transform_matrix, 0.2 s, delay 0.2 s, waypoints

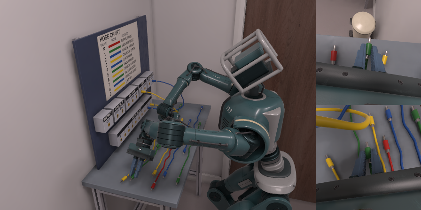R 440 -153 868, -1 -68 -74, -100 3 -1, 13. L 472 326 882, 13 64 -75, 99 -15 5, 12. Base. Camera 69 1068 1618, 32 -84 -44, -94 -33 -5
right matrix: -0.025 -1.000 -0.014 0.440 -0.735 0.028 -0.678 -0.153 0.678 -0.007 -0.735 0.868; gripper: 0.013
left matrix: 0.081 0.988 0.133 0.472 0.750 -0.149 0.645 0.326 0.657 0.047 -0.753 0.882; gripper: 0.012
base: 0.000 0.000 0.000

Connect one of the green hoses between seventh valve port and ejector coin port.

right matrix: 0.035 -0.996 0.081 0.403 -0.754 -0.080 -0.653 -0.132 0.656 -0.038 -0.753 0.926; gripper: 0.000
left matrix: 0.232 0.907 0.352 0.506 0.769 -0.393 0.505 0.307 0.596 0.153 -0.788 0.926; gripper: 0.000
